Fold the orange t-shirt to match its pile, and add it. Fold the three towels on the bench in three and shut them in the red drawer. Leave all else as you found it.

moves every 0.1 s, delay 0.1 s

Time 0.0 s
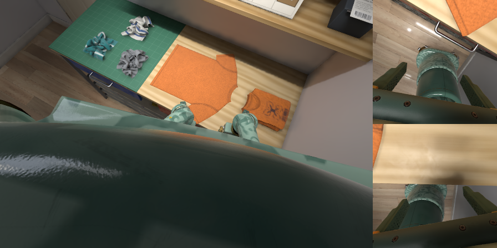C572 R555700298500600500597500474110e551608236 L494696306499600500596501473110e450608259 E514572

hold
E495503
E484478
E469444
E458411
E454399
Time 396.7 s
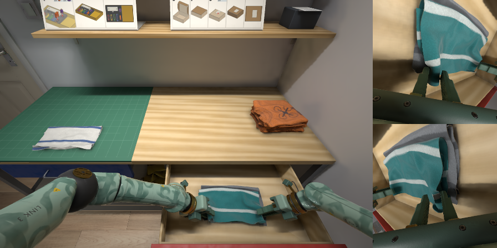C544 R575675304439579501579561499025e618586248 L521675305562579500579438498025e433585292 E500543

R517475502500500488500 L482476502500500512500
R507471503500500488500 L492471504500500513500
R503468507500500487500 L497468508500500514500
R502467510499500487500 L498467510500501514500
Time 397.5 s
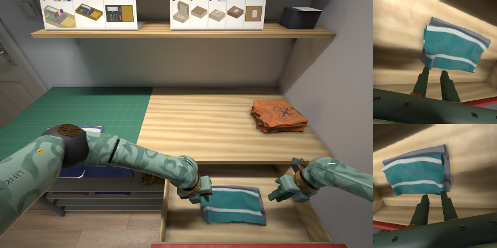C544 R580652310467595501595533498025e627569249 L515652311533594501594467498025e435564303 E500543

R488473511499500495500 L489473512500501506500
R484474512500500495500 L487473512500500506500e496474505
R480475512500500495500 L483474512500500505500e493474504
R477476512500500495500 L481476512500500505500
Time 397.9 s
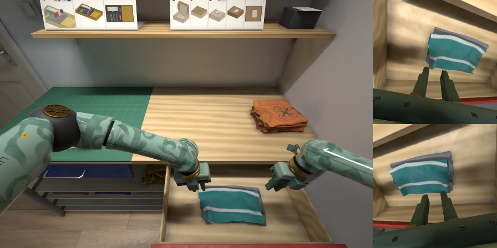C544 R575640315475597501597525498025e626567254 L510641317525597501597475498025e434554306 E500543

R475477513500500495500 L478478513500500505500
R473478513500499495500 L476478513499500505500
R474482512499500496500 L477481512499500505500
R476485511499500497500 L479484511500500504500
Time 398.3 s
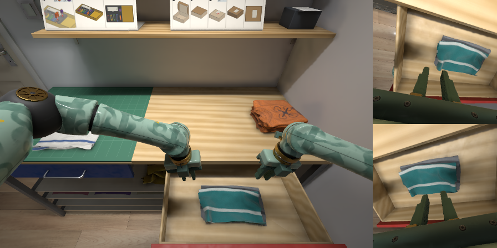C544 R565631321483598501598517499025e621567264 L501631322519598500598481498025e429545306 E500543

R481488508500500497500 L484488508500500503500
R486492505 L488492505500500502500
R493496503500500499500 L494496503
R498498501 L498499500500500501500
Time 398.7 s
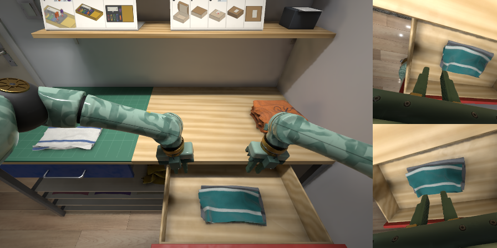C544 R557627324486599500599514498025e616567271 L494627326515599501599485498025e425540306 E500543

hold
hold
hold
hold
B500501500
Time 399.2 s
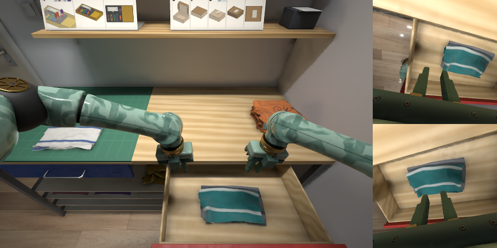C544 R557627324486599500599514498025e615567272 L494627326514599501599486498025e425540306 E500543

B500506500
B501513500
B501521500
B502527500
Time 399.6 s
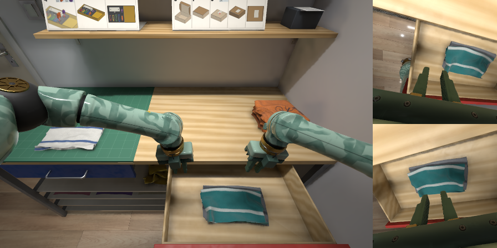C543 R557627325486599500599514498025e616567272 L494627326514599501599486498025e425540306 E500543

B502534499
B502540499
B503546500
B503552500
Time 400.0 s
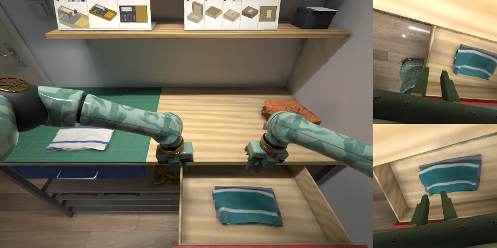C544 R557627324486599500599514498025e618567272 L494627326514599501599486498025e427540306 E500543

B503556499
B503561499
B504564499
B504566500
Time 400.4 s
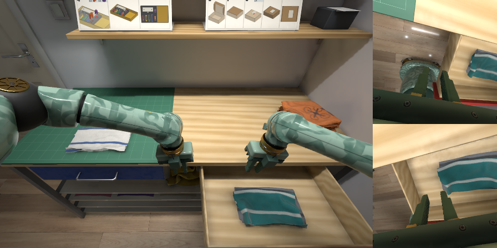C544 R557627324486599500599514498025e619567272 L494627326514599501599486498025e428540306 E500543

B504568500
B504570499
B504571499
B504570499
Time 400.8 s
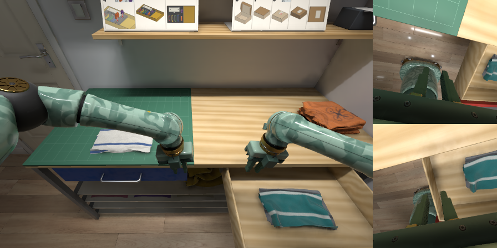C544 R557627324486599500599514498025e619567272 L494627326514599501599486498025e428540306 E500543

B504571499
B504568500
B504565500
B503562499
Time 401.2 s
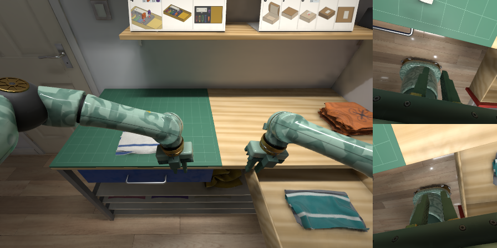C544 R557626324486599500599514498025e619567272 L494627326514599501599486498025e429540306 E500543

B503559499
B503554500
B503550500
B503544499
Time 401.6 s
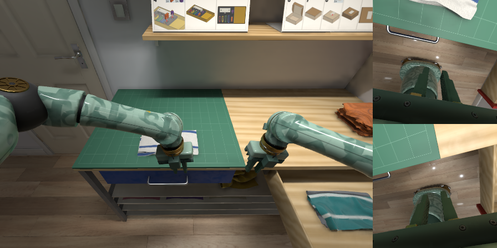C544 R557626324486599500599514498025e619567272 L494627326514599501599486498025e428540306 E500543

B502538499
B501531500
R501500499 B501525500
B501518500
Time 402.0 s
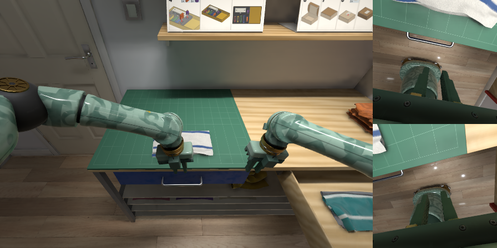C544 R557626324486599500599514498025e617567272 L494627326514599501599486498025e426540306 E500543

B501511500
hold
hold
R496501505500500500535 L497501505500500500536
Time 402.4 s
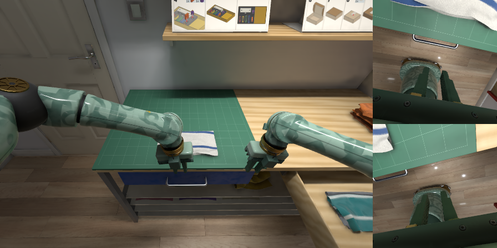C544 R557627324486599500599514498025e616567272 L494627326514599501599486498025e425540306 E500543

R489503513 L491503513
R482505522 L484505521500500501500
R479506527500500499500 L481506526
R477507529 L481506528
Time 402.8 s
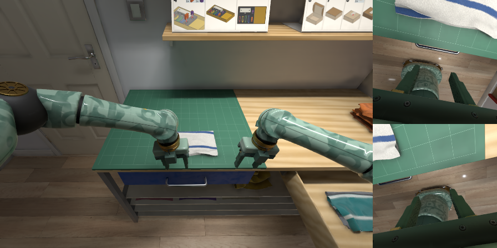C544 R552628331486599500599514498060e611569277 L490628332513599500599487498061e423542306 E500543

R476507529 L480507529500500501500
R476506530501500499500 L480507530
R477506530 L480507529
R477506530501500499500 L480506528500499501500
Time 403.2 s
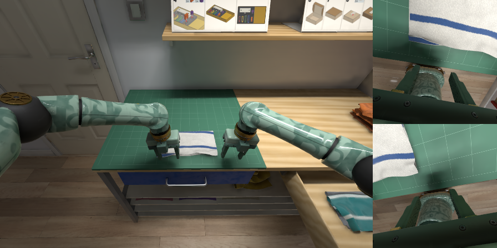C544 R542632344488599499599512498060e597571287 L481632345512599500599488498061e422547305 E500543

R477506529 L481506527
R479506527 L483506526501500501500
R481505524 L485505523501500501500
R486504518502499499500 L488504517
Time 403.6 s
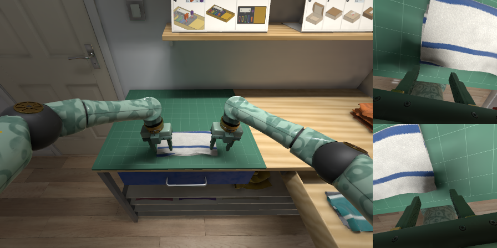C544 R533634356488599499599511498060e580571295 L473634356511599499599489499061e424552305 E500543

R491502512 L492502512
R495501506 L496501506
hold
hold
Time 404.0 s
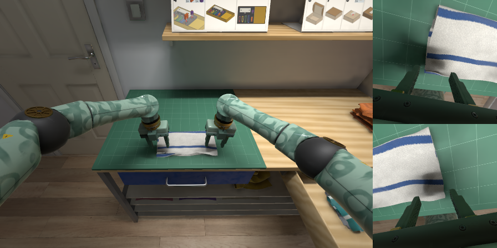C544 R529636360489599500599511499060e571570298 L470636361511599499599489499061e427555305 E500543

hold
R500503500 L500502499
R500507500 L501506499
R499511500 L501511500
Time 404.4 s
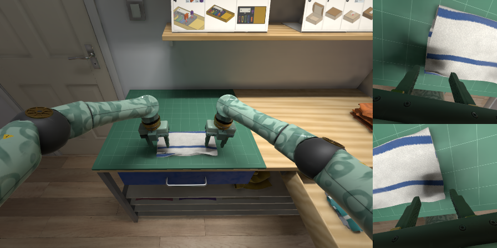C544 R529637361489599500599511499060e570571298 L470636361511599500599489499061e427555305 E500543

R499514500500501500500 L502514500
R499514500 L502515500
R499512500 L501512500
R499509500 L501509499
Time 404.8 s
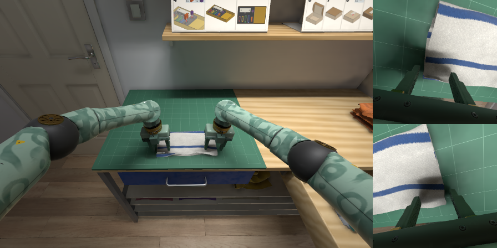C544 R529642361489599500599511499060e567573297 L471642361511599500599489499061e430559304 E500543

R499506500 L500506500501500501500
R500503500
L500501500
hold
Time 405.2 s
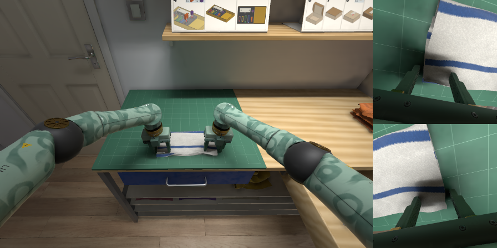C544 R529645361489599500599511499060e565574297 L471645361510600500600490499061e432561304 E500543

hold
hold
R500500500 L500501499
R500501500 L500502499
R499502499 L501502499
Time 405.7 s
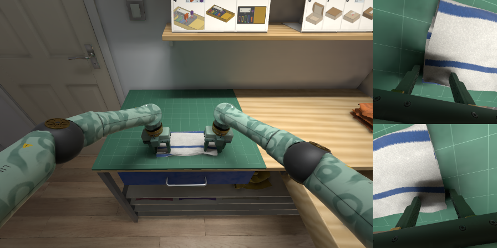C544 R529645361489599500599511499060e565574297 L471645361510600500600490499061e432561304 E500543

R499502499 L501503500
R499502500
R499503500
hold
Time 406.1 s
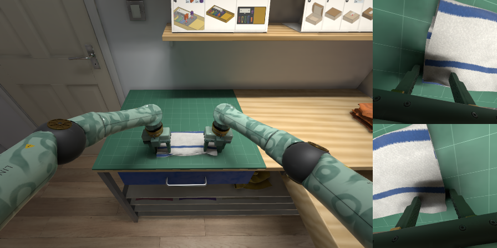C543 R529646361490599500599510499060e564574297 L471645362509600501600491499061e433562304 E500543

L501502500
hold
hold
R499502500500500501496 L502502500500500498496
R497502500 L504502500
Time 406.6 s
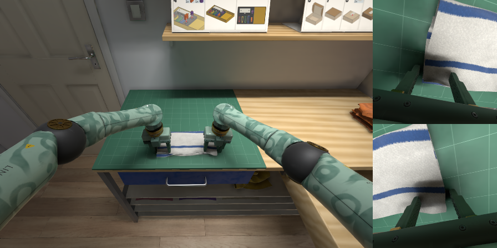C543 R529646361490600500600510499060e564574297 L471645362509600500600491499060e433562304 E500543

R495502500500500502496 L505502499500501498496
R494502500 L506503499500501497500
R495502500500500503496 L506502499500500497496
R494502500 L507502500500500496500
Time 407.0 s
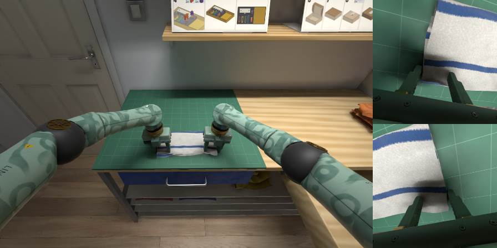C543 R528646361489599500599511498049e564574297 L472645362510599501599490499050e433562304 E500543

R495502500500499503496 L507502500500500497496
R494502500500499504500 L507503500500500496500
R494502500500500504496 L507502499499500496496
R494502500500500504500 L507502500499501496500
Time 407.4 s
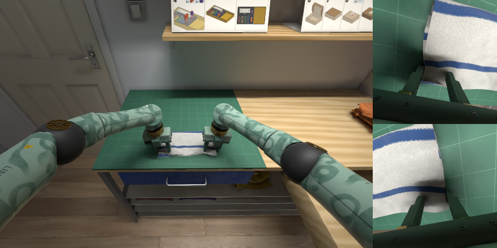C543 R526646361486599500599514499042e564574297 L473645362513599501599487499043e433562304 E500543

R494502500500500504496 L507503500500501496496
R494502500500500504500 L507503500500500496500
R494502500500500504496 L506502500500500496496
R495502500500500504500 L507502500500500496500
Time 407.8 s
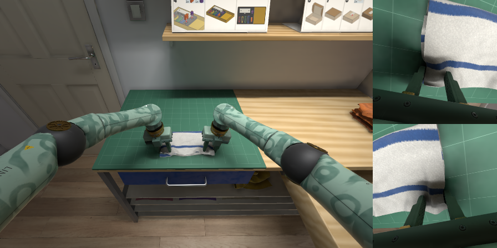C543 R525646361483599500599517498035e564574297 L475645362516599500599484499036e433563304 E500543

R495502500500500504496 L506502500500500496496
R494502500500499504500 L506502500500500495500
R495502500500499504496 L504502500500501496496
hold
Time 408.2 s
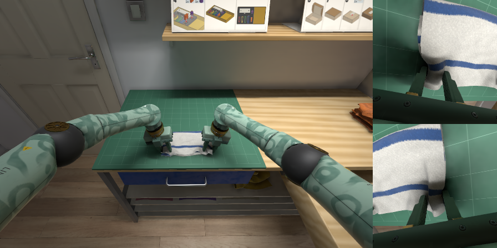C543 R524645361479598500598521499028e564575297 L477645362521598500598479499029e432563304 E500543

R499501501500500501496 L502502500500500499496
hold
R499501500500500500496 L500502500500500499496
R500502500
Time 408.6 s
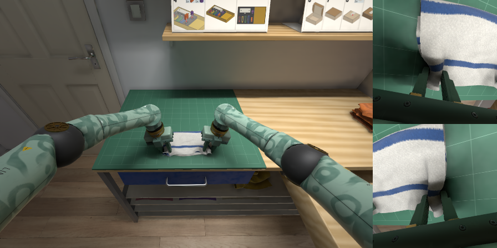C543 R523645361478598500598522499021e564575297 L477645361522598500598478499022e432563303 E500543

R500501500500500501496 L500502500500500500496
hold
R500502500500500500496 L500501500500500500496
hold
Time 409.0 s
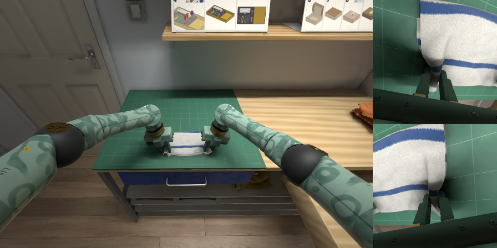C543 R523646361477597500597523499014e564575297 L477645361522598500598478499014e432564303 E500543

R501501500500500500496 L499501501500500500496
hold
R502502500500500499497 L498501501500500500497
hold
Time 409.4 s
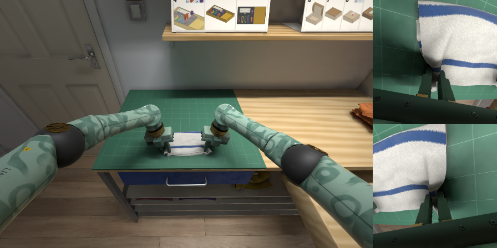C543 R523645361477597500597523499010e564575297 L477645361523597500597477499012e432564303 E500543

R502502500500500499497 L498501501501500501497
hold
hold
hold
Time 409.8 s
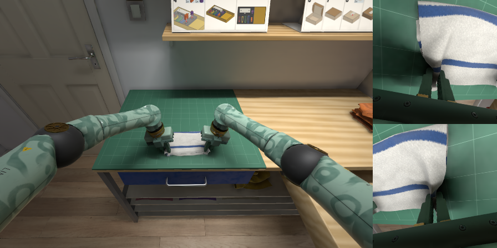C543 R522645361477597500597523499008e564575297 L477645361523597500597477499012e432564303 E500543

R502497500 L498495500
R502489499 L498488500
R502479498500501499497 L498479500499499500497
R501472497 L499472498
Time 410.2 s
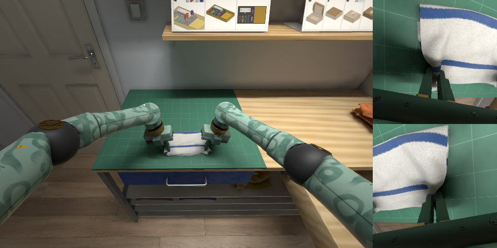C544 R523642361477597500597523499006e566575296 L477642361522597500597478499011e430562303 E500543

R501469496 L499469496
R501469494 L501470495
R502469492 L502470493
R504468490499500500506 L503469490
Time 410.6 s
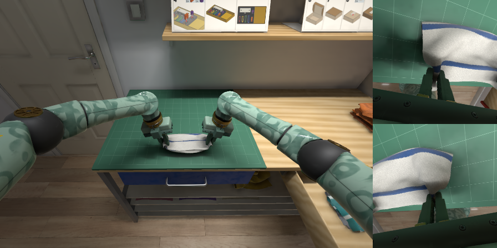C544 R523630359478597501597522498005e573572297 L477629360522597500597478500011e424554304 E500543

R505469487499500501500 L504470486500500499500e485477500
R506473485 L504473484
R507479482 L505479482499500499500
R508485480500500501500 L507486480
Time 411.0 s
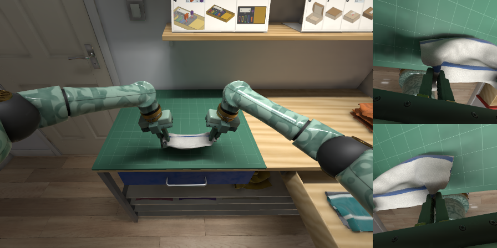C544 R525618353477597501597523498006e581568296 L479617354524597501597476499011e417545304 E500543

R511489477 L510490477
R513491473499500501500 L512491473500500499500
R515493471 L514493471
R516495471499499501500 L515496471499501499500
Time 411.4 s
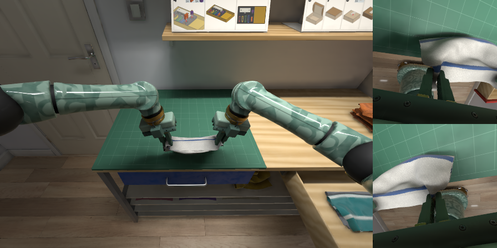C544 R529613343475597501597525498006e592567292 L483613344525597501597475500011e413541303 E500543

R517498472 L516498473
R517500474 L516500475
R518501475 L517502476500500499500
R519502477499500501500 L518502477
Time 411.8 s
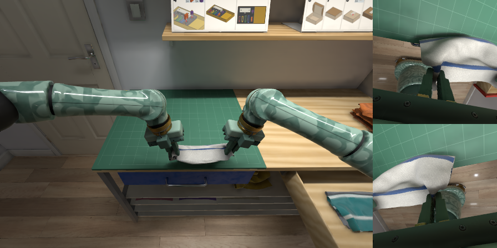C544 R537613331475597501597525499006e606567283 L491613331526597500597474499011e414538303 E500543

R519503479 L517503479
R517504482 L516504482
R513504487500500500500 L512504486500500499500
R509503491 L508503491
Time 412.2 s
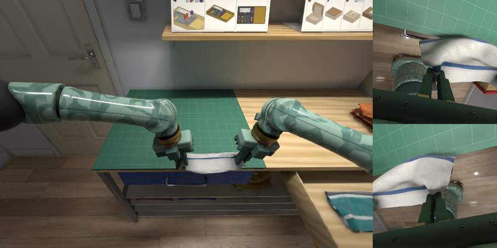C544 R543614324473596500596527499006e612567277 L498614324527596500596473499011e417538304 E500543

R505501495 L503501496
L501500498
hold
R500500500
hold
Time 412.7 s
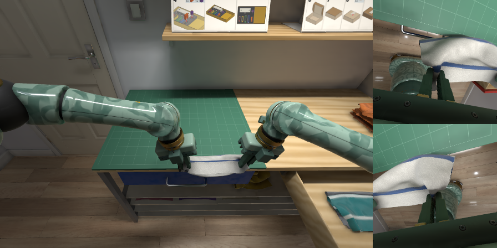C544 R545615322473596500596527499006e614567274 L499615323527596500596473499011e418539304 E500543

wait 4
B500499500
B500496500
B499490500
B499484500
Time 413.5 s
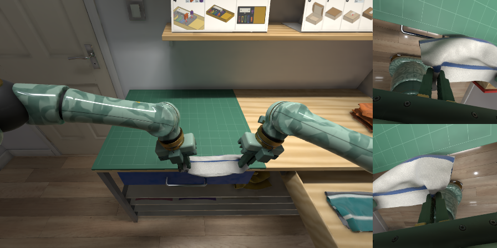C544 R545615322473596500596527498006e615567274 L499615323528596500596472499011e418539304 E500543

B499480500
B499475501
B498470501
B498465501
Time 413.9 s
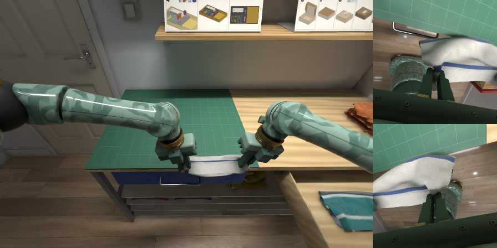C544 R545615322473596500596527499006e615567274 L499615323528596500596472499011e418539304 E500543

B498461500
B498456500
B497453501
B497451501
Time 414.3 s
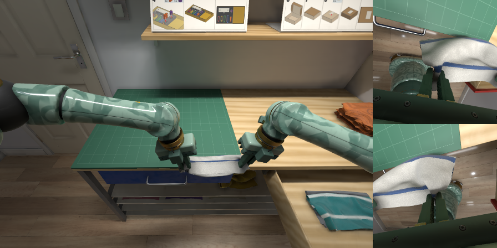C544 R545615322473596500596527499006e615567274 L499615323528596500596472499011e418539304 E500543

B497447501
B497445501
B497443501
B497441501
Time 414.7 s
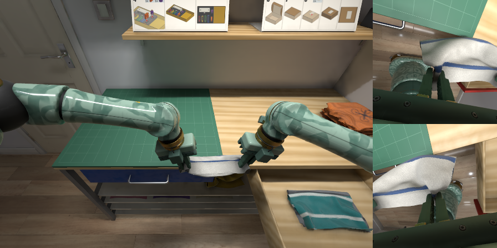C544 R545615322473596500596527498006e615567274 L499615323527596500596473499011e418539304 E500543

B497441501
B497440501
B497440500
B496440501
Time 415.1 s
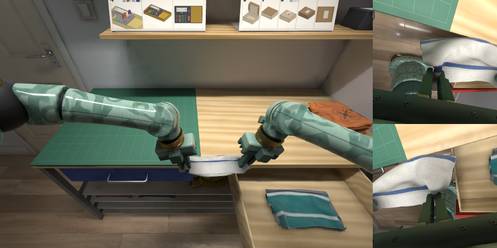C544 R545615322473596500596527499006e614567274 L499615323527596500596473499011e418539305 E500543

B496441501
B497443501
B497443501
B497446501
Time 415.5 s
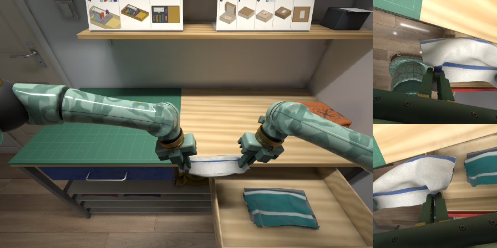C543 R545615322473596500596527499006e614567274 L499615323527596500596473499011e418539305 E500543

B497449500
B497452500
B498455501
B498459501
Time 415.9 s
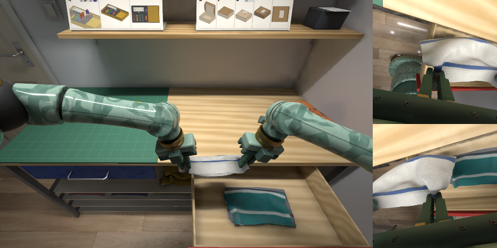C544 R545615322473596500596527499006e614567274 L499615323527596500596473499011e418539305 E500543

B498464500
R499499499 B498468500
B498472501
B499477501
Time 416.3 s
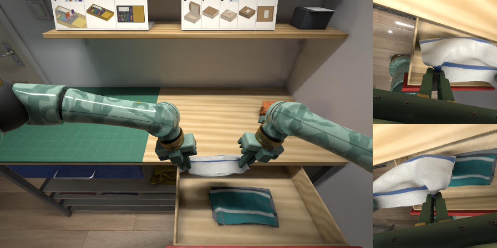C544 R545615322473596500596527499006e614567274 L499615323527596500596473499011e418539305 E500543

B499482500
B499487500
B500492500
hold
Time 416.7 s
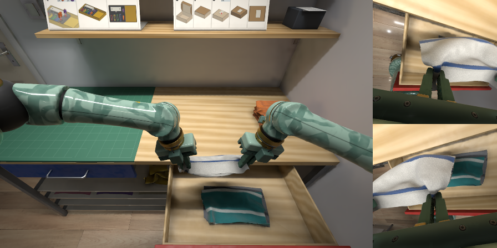C544 R545615322473596500596527499006e614567274 L499615323527596500596473499011e418539304 E500543

hold
hold
hold
hold
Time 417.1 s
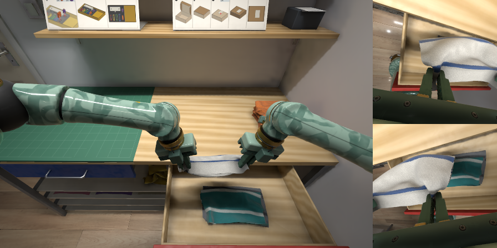C544 R545615322473596500596527498006e615567274 L499615323527596500596473499011e418539304 E500543

hold
hold
R505502498501500501500 L505502499500500499500
R511506497 L512506498501500499500
